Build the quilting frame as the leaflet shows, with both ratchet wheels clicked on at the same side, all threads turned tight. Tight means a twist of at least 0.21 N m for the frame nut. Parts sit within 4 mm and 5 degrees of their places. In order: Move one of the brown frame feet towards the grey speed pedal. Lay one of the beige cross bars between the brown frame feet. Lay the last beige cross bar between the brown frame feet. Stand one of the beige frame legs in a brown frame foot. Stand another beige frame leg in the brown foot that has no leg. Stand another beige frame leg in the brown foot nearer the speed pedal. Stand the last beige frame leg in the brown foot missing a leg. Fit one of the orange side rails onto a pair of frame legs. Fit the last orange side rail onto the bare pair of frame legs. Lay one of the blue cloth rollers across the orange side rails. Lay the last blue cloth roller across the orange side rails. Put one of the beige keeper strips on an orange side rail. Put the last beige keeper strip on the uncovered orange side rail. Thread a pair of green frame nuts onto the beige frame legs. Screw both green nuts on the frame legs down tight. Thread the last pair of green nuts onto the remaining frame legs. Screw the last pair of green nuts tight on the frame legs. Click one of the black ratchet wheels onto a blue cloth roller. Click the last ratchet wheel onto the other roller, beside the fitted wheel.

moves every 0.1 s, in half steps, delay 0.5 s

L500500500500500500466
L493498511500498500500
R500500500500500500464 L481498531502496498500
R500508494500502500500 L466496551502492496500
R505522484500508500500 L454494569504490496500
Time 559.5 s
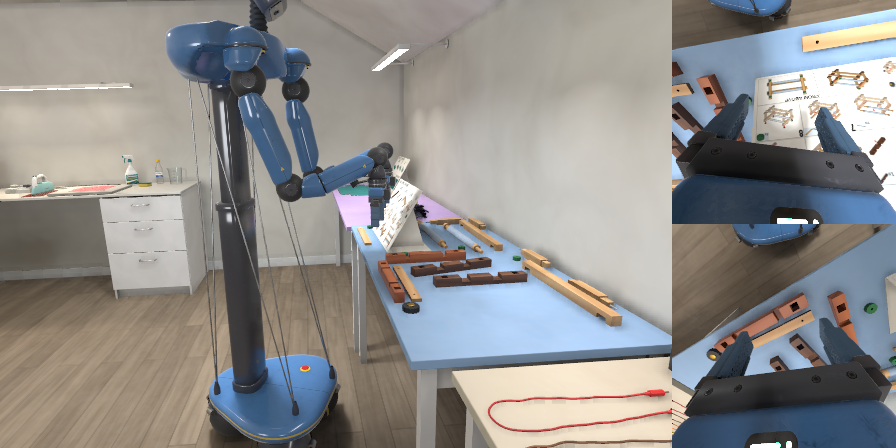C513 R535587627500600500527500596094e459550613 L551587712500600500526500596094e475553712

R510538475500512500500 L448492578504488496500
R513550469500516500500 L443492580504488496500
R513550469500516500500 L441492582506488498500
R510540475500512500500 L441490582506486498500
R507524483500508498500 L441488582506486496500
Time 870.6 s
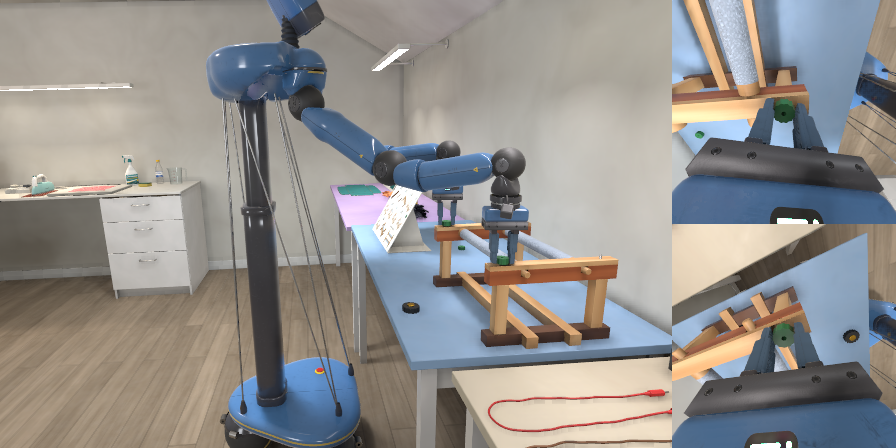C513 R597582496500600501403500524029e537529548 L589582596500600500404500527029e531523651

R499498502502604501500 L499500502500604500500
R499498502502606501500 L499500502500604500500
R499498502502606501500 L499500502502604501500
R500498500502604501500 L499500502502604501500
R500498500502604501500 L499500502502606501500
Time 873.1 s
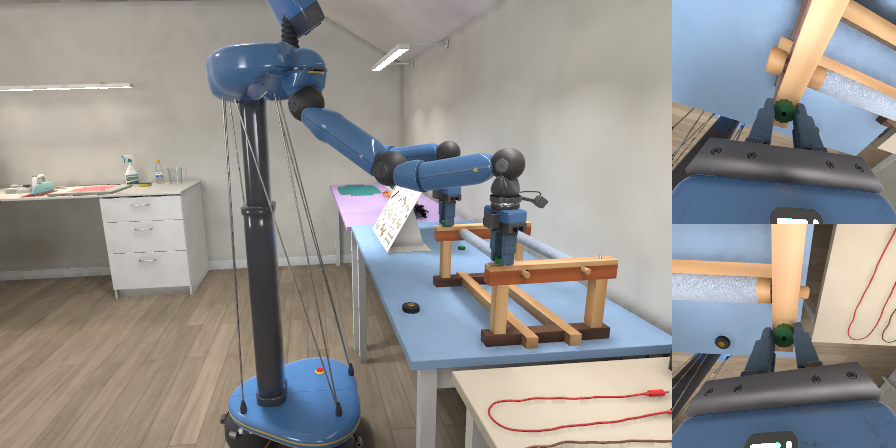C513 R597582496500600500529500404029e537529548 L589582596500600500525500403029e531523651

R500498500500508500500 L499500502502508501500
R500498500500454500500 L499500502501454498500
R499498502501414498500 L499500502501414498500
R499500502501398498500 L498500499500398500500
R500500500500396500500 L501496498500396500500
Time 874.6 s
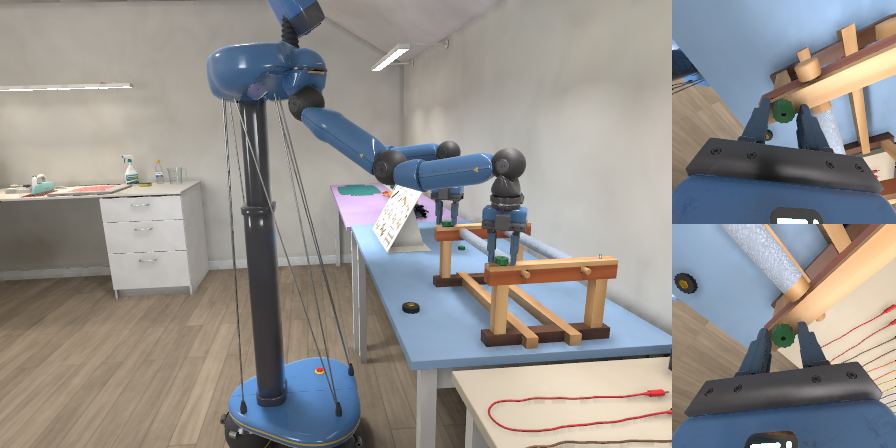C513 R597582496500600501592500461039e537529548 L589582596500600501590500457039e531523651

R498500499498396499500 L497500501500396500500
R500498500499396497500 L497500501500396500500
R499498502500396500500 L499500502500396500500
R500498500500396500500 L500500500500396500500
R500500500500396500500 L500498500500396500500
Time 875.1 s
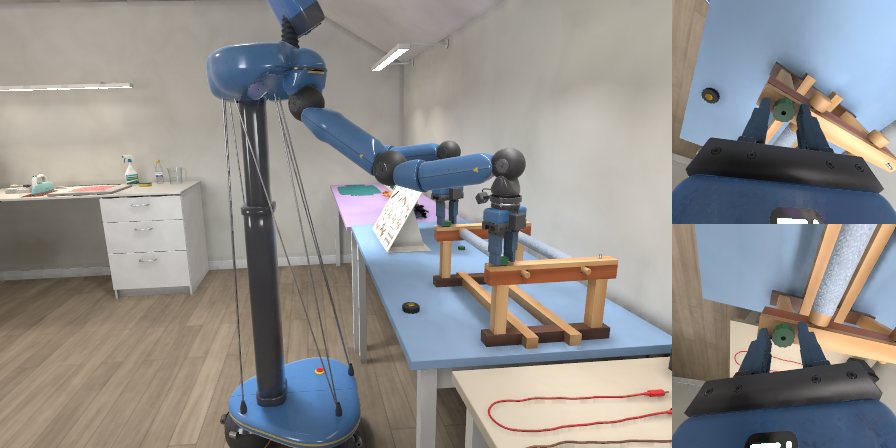C513 R597582496500600501582499557039e537529548 L589582596500600500585500553039e531523651

R498500499498396499500 L500498500501396498500
R499500502499396497500 L500500500501396498500
R499500502501396498500 L500500500498396499500
R498498499500394500500 L499498502498394499500
R500498500500394500500 L499500502500394500500
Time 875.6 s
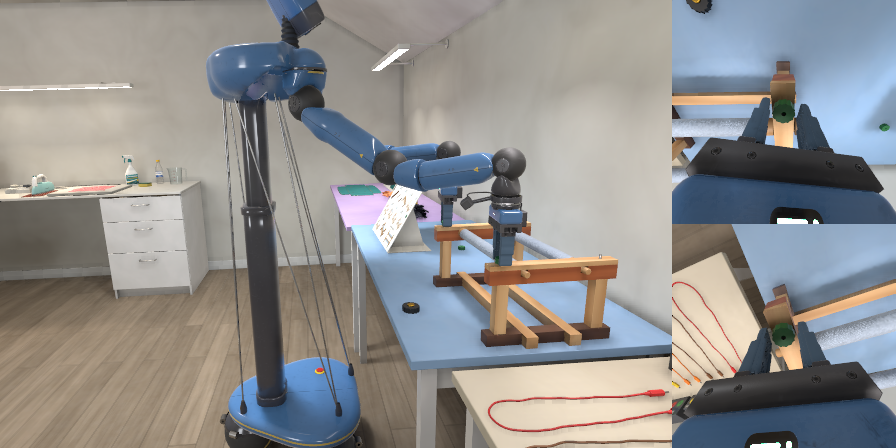C513 R597582496500600501497499600039e537529548 L589582596500600501502499600039e531523651

R500498500498396499500 L498500499500396500500
R500500500499404497485 L500498500501404498485
R499500502500444500500 L500500500501444498500
R500498500500492500500 L498500499500492500500
R500498500500546500500 L498500499500546500500
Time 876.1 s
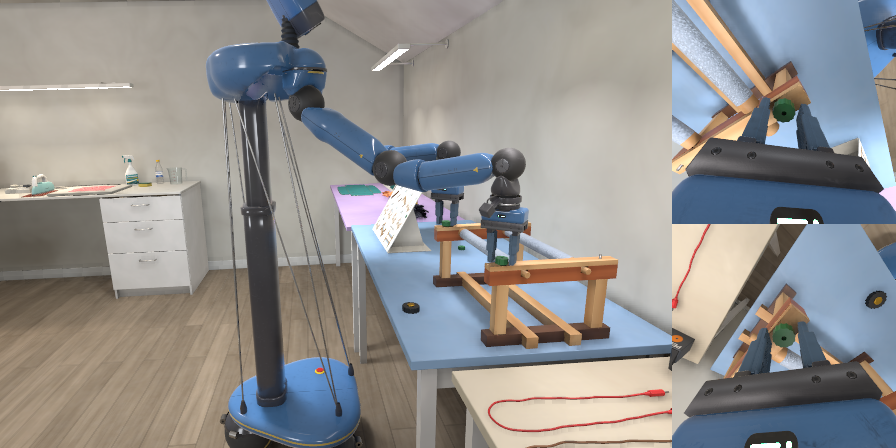C513 R597582496500600501414499551039e537529548 L589582597500600501416500555039e531523651

R500500500500586500500 L500500500500586500500
R500500500500602500500 L500500500499602502500
R500500500502604501500 L500500500499604502500
R500500500502604501500 L500500500499604502500
R499500502501604503500 L499500502502604501500
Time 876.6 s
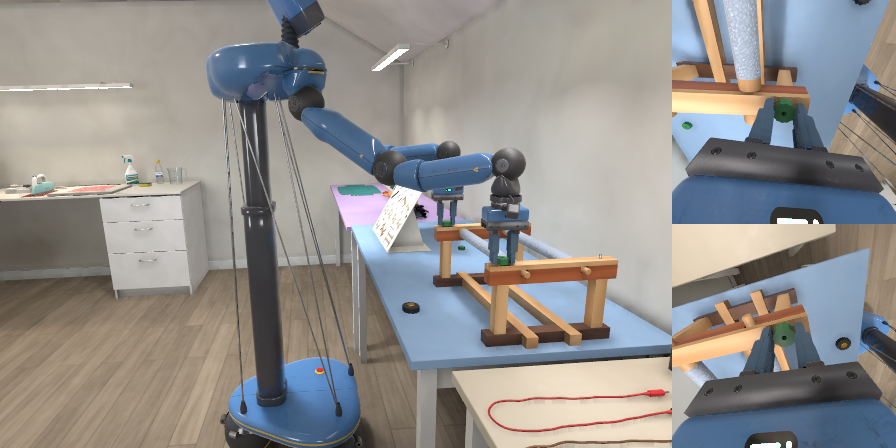C513 R597582496500600501400500507030e537529548 L589582596500600501401500511029e531523651

R499500502501604503500 L499500502502606501500
R499500502502606501500 L499500502502606501500
R499500502502606501500 L499500502502604501500
R499500502502604501500 L499500502502604501500
R499500502502604501500 L499500502502604501500
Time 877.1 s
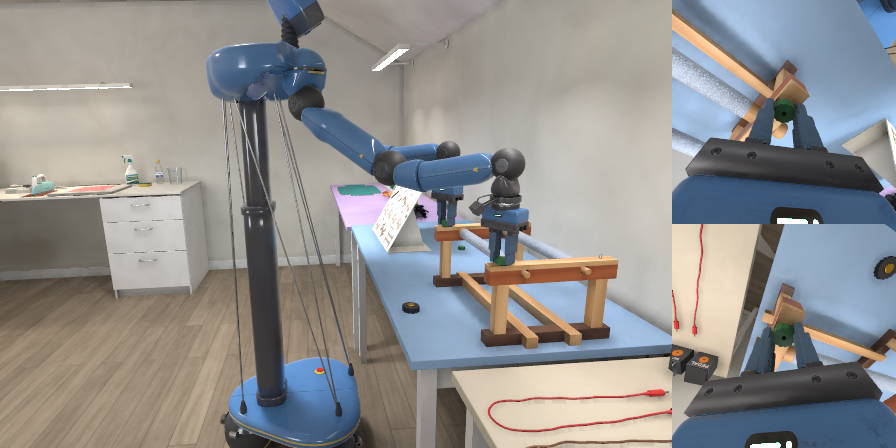C513 R597582496500600500449500586029e537529548 L589582596500600500453500588029e531523651

R499500502502604501500 L499500502502604501500
R499500502502604501500 L499500502502604501500
R500500500502606501500 L499500502502606501500
R500500500502606501500 L500500500502606501500
R499500502502604501500 L500500500502604501500
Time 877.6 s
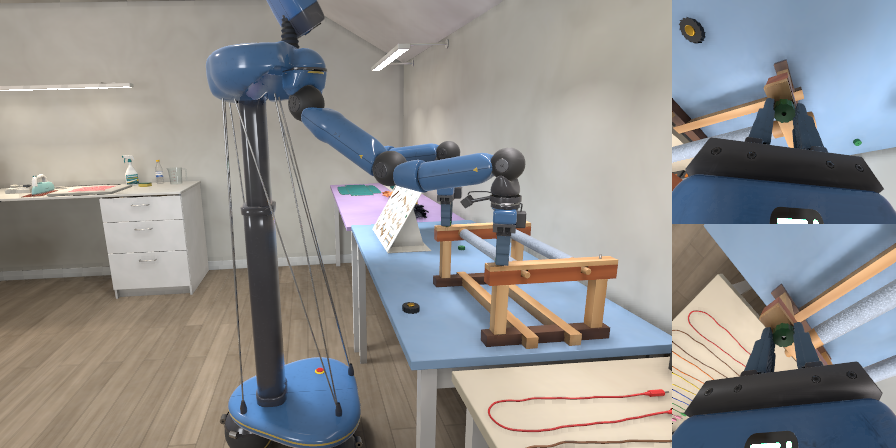C513 R597582496500600500545500589029e537529548 L589582596500600500549500587029e530524651

R499500502500604500500 L499500502500604500500
R500500500500604500500 L499500502500604500500
R500500500502604501500 L500500500500604500500
R500500500502604501500 L500500500500604500500
R499500502500606500500 L500500500500606500500
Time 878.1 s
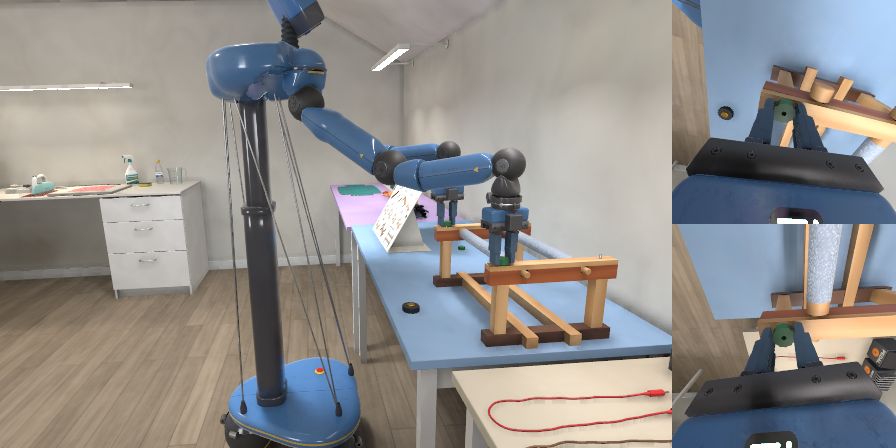C513 R597582496500600501599500510029e537529548 L589582596500600501600500506029e531523651

R499500502499606502500 L500500500502606501500
R500500500501604503500 L500500500502604501500
R500500500502604501500 L499500502500604500500
R499500502502604501500 L499500502500604500500
R499500502502596501510 L499500502502596501510
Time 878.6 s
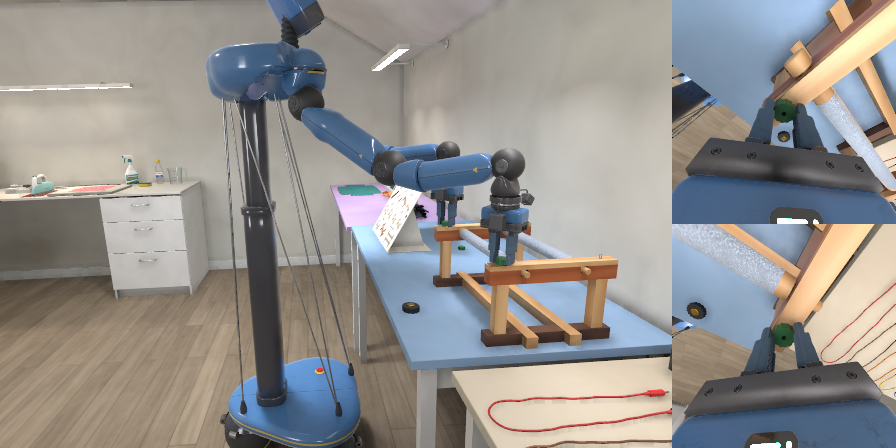C513 R597582496501600501563500422029e537529548 L589583596500600500559500419029e531523651

R499500502502558501500 L500500500502558501500
R500500500502508501500 L500500500500508500500
R502500501502454501500 L500500500500454500500
R502498501501414498500 L500498500500414500500
R500498500501398498500 L500498500501398498500
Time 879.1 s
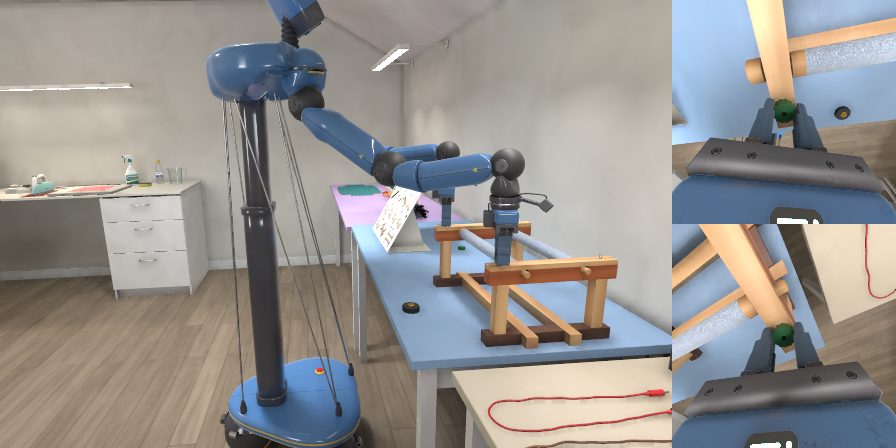C513 R597583496500600500469500405029e536530548 L589583596500600500465500406029e530524651

R497500501500396500500 L499500502501396498500
R498498499498396499500 L500500500500396500500
R500498500501396498500 L500498500500396500500
R499498502501396498500 L499498502500396500500
R500498500501396498500 L499500502500396500500
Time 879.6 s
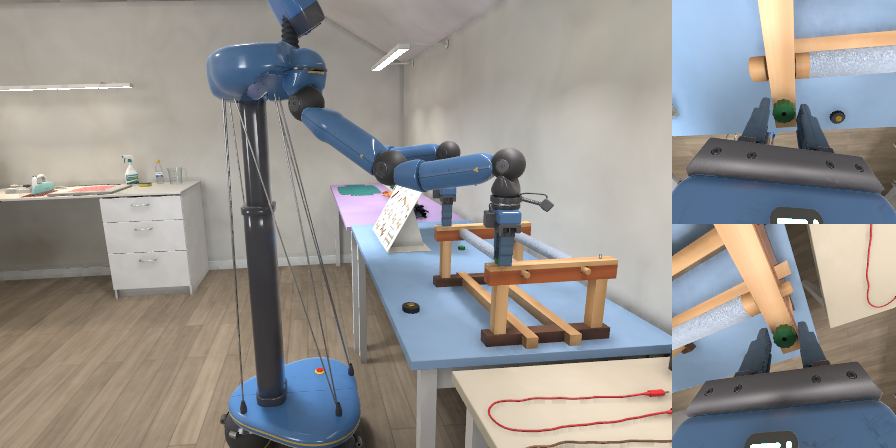C513 R597583496500600501497501400039e537529548 L589582596500600500493500400039e531523651

R500500500500394500500 L500500500500394500500
R500500500498396499500 L500498500501396498500
R497500501499396497500 L498500499501396498500
R497498501501396498500 L497500501498396499500
R500498500500396500500 L499498502498396499500
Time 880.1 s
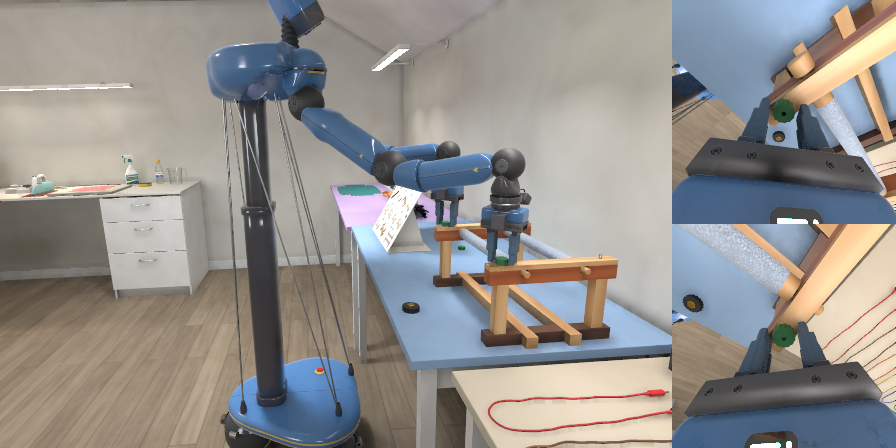C513 R597583497500600501582500443039e537529548 L589583596500600501580500440039e531523651

R500500500498396499500 L499500502500394500500
R500500500498394499500 L500500500500394500500
R500500500500396500500 L500500500500396500500
R500498500500396500500 L500498500500396500500
R499498502501402498500 L500498500501404498500
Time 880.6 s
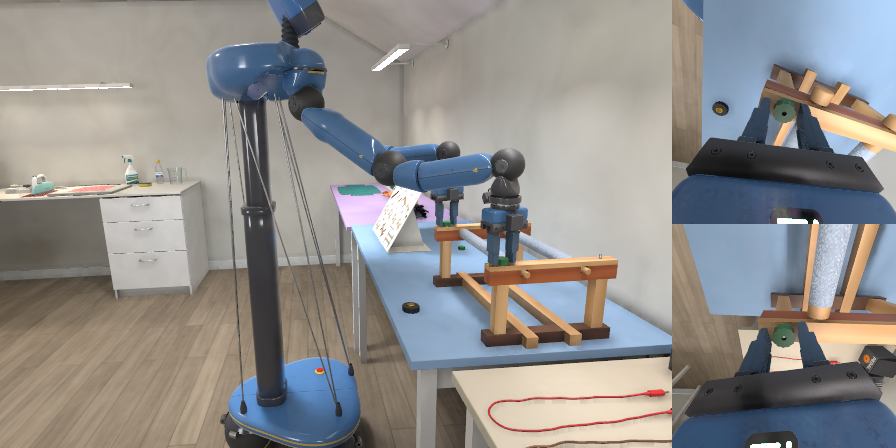C513 R597583496500600501592499538039e536529548 L589583596500600500594500534039e531523651

R499500502500440500500 L500500500501440498500
R498500499500480500500
R500498500
hold
hold
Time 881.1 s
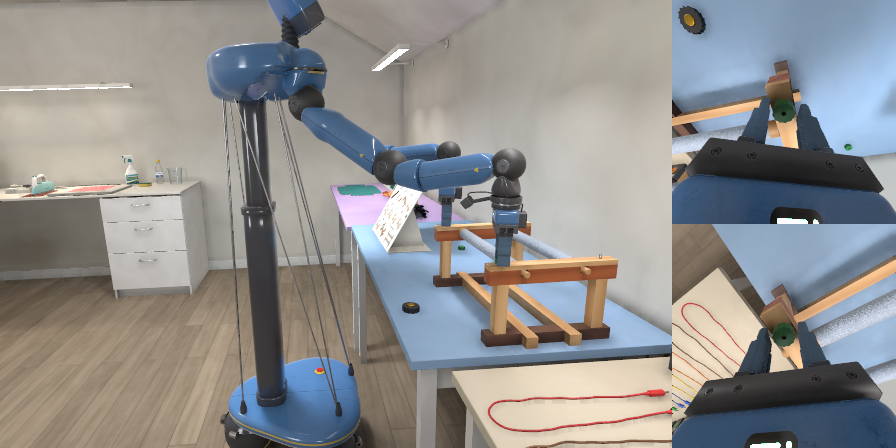C513 R597583496500600501518499598039e537529548 L589583596500600501522499598039e531523651

hold
R497500501498456499500 L497498501498454499500
R497500501498410499500 L497498501498410499500
R500498500500396500500 L499500502500398500500
R502498501501396498500 L500498500500396500500
R500500500501396498500 L500500500500394500500
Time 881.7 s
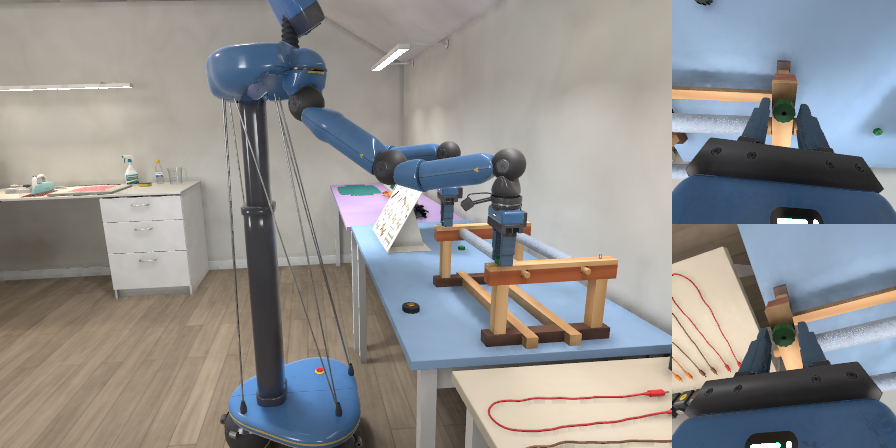C513 R597583496500600501500499600039e537529548 L589583596500600501505499600039e531523651

R498500499498396499500 L500500500500396500500
R500498500498396499500 L500498500499396497500
R499498502500404500485 L500498500499404497485
R500498500500442500500 L498500499500444500500
R500498500500492500500 L500498500500492500500
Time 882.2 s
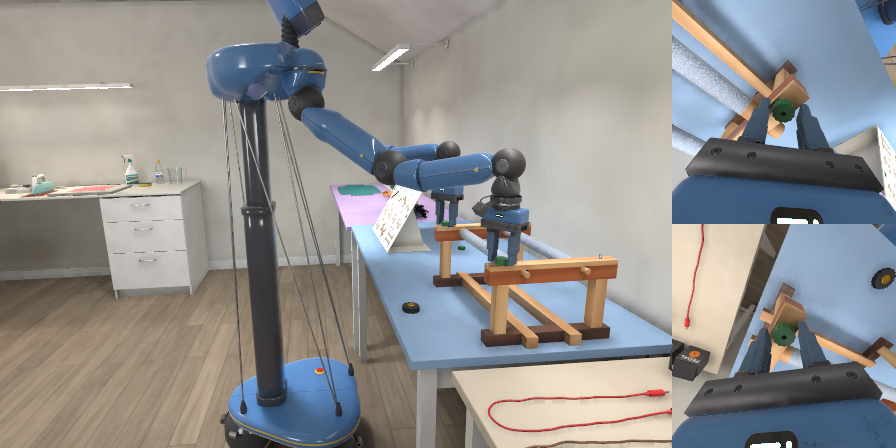C513 R597583497500600501426499567039e537529548 L589582596500600501429499571039e531523651

R500500500500546500500 L500500500500546500500
R500500500500586500500 L500500500500586500500
R500500500500602500500 L499500502500602500500
R500500500500604500500 L499500502502604501500
R499500502502604501500 L500500500502604501500
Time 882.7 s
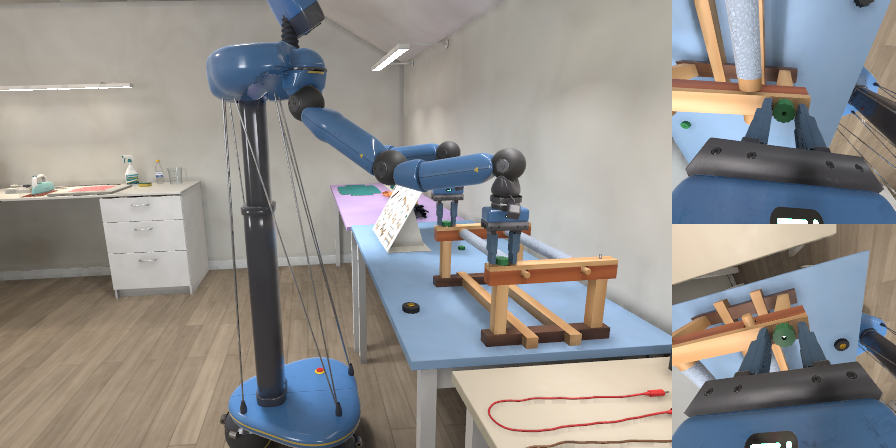C513 R597583496500600501400500500034e537529548 L589582596500600501400500504030e531523651

R499500502502604501500 L500500500501604503500
R499500502502606501500 L499500502501604503500
R499500502501606503500 L499500502502606501500
R499500502501604503500 L499500502502606501500
R499500502502604501500 L499500502502604501500
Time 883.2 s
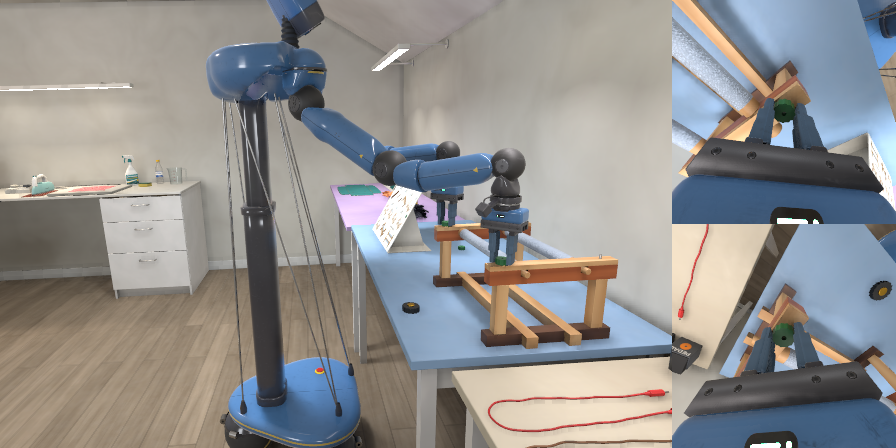C513 R597583496500600501433500574029e537529548 L589582596501600500436500577029e530524651

R500500500502606501500 L499500502502604501500
R500500500502604501500 L499500502502604501500
R499500502502604501500 L500500500502604501500
R499500502502604501500 L500500500502604501500
R500500500502604501500 L499500502500606500500
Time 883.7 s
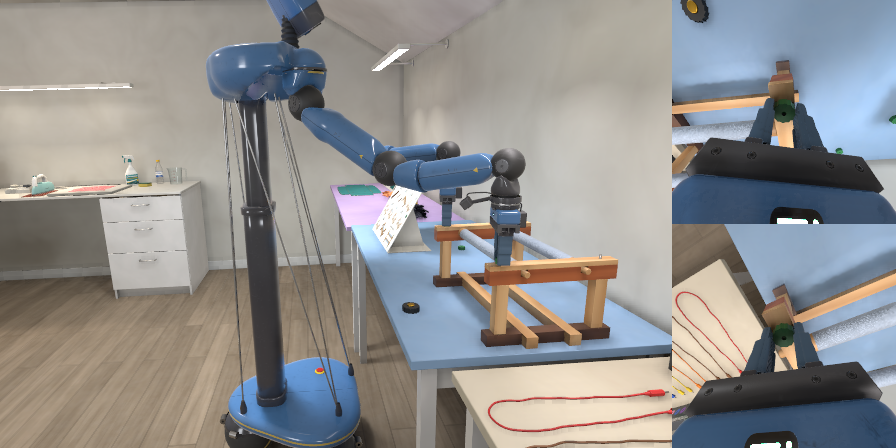C513 R597583496500600500526500597029e537529548 L589583596500600500530500595029e531523651

R500500500500606500500 L499500502500606500500
R500500500500606500500 L500500500500604500500
R500500500500604500500 L500500500500604500500
R500500500500604500500 L500500500500604500500
R500500500502604501500 L500500500502604501500
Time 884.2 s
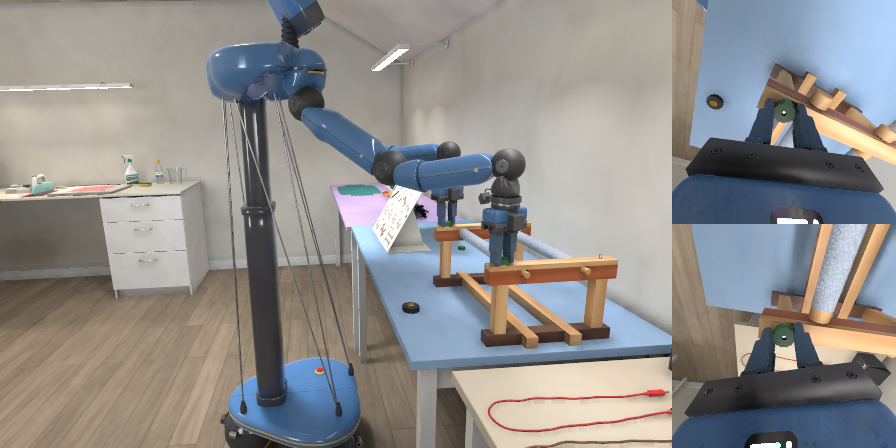C513 R597583496500600501595500530029e537529548 L589583596500600501597500526029e531523651

R499500502502606501500 L500500500502606501500
R499500502501606503500 L499500502500606500500
R499500502501604503500 L499500502500604500500
R499500502502604501500 L500500500502604501500
R500500500502604501500 L500500500502604501500
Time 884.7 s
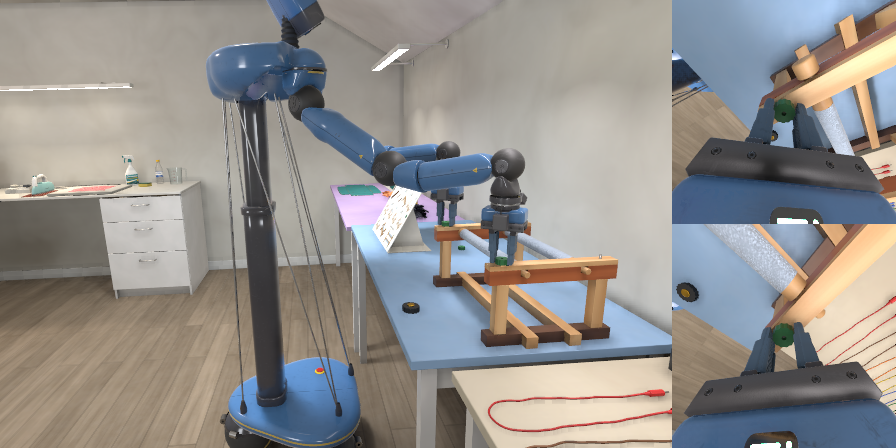C513 R597583496501600501577500436029e536529548 L589583596500600500574500433029e531523651

R500500500502596501510 L499500502502596501510
R499500502502556501500 L499500502502558501500
R499500502502508501500 L499500502500508500500
R500500500500454500500 L500500500500454500500
R500498500500412500500 L500500500500412500500
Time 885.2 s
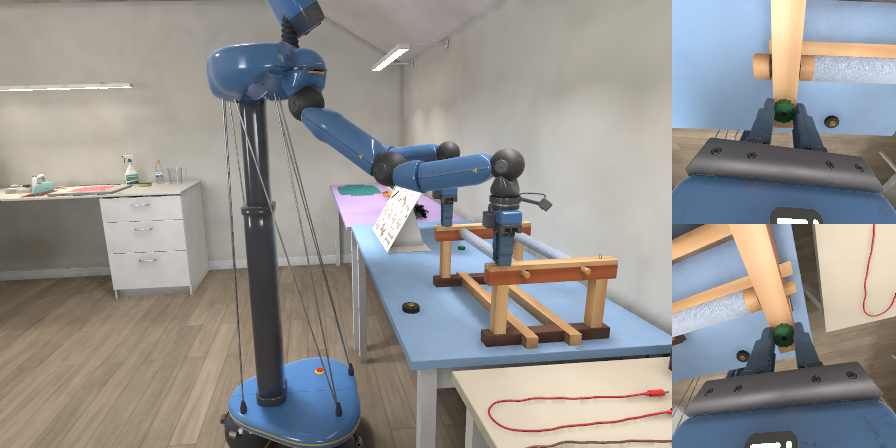C513 R597583496501600500487500401029e536530548 L589583596500600500483500401029e530524651

R499498502501396498500 L500498500500396500500
R500498500501394498500 L499498502500392500500
R500498500500394500500 L500498500501392498500
R500498500498394499500 L498500499501394498500
R499500502499392497500 L498500499500394500500
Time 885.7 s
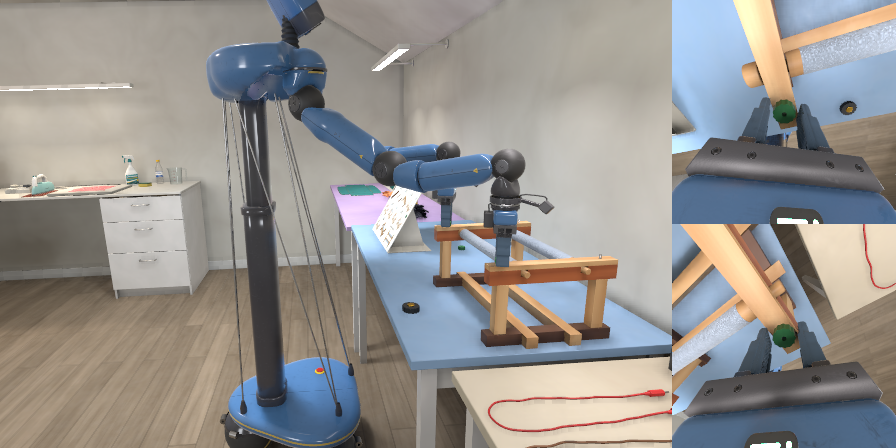C513 R597583496500600500478500403039e537529548 L589583596500600500473500404039e531524651

R499500502501392498500 L499500502500394500500
R498498499500394500500 L499498502500392500500
R498498499500394500500 L499498502500392500500
R500500500500392500500 L500500500500394500500
R500500500501394498500 L500500500499394497500
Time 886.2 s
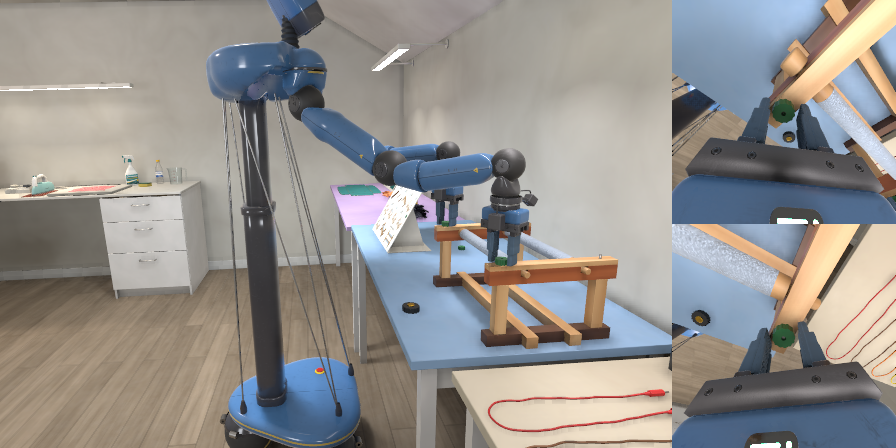C513 R597583496500600500571500430039e537529548 L589583596501600501568500427039e530523651

R500498500501394498500 L500500500499394497500
R499498502498394499500 L497500501500394500500
R499500502498392499500 L500498500500392500500
R500500500500392500500 L500498500500394500500
R500498500501394498500 L500498500500394500500
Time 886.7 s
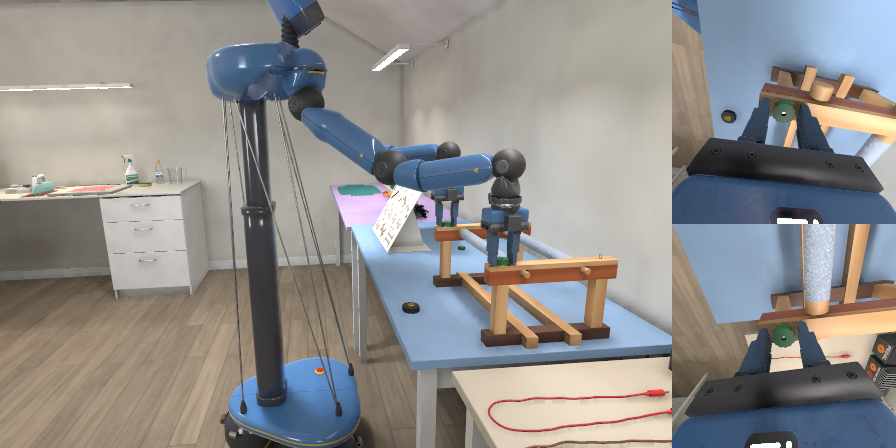C513 R597583496500600501597500525039e537529548 L589583596500600501598500520039e531523651

R500498500501394498500 L500500500498392499500
R498500499498392499500 L499500502499392497500
R498498499498394499500 L499500502500394500500
R499500502500394500500 L498498499500394500500
R500500500501394498500 L500498500500394500500
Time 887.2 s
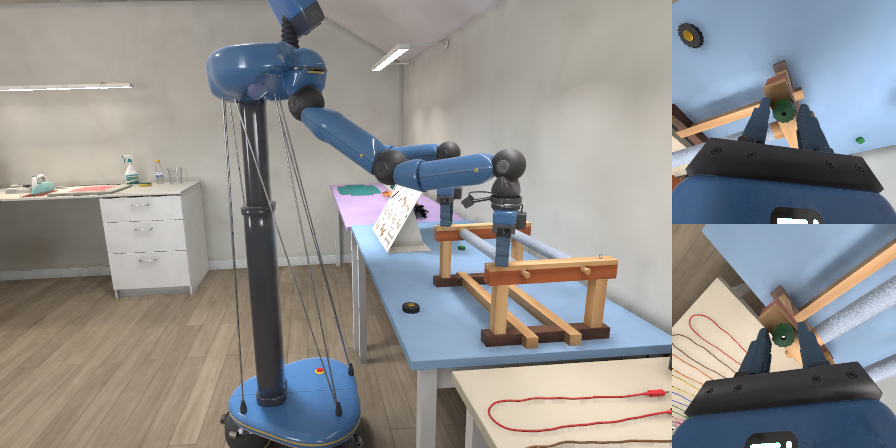C513 R597583496500600501529499596039e537529548 L589583596500600501534499594039e531523651

R500500500501392498500 L500500500500394500500
R499500502498392499500 L500500500499392497500
R499498502498394499500 L498500499499392497500
R499498502501394498500 L497500501500394500500
R500498500501394498500 L499498502500394500500
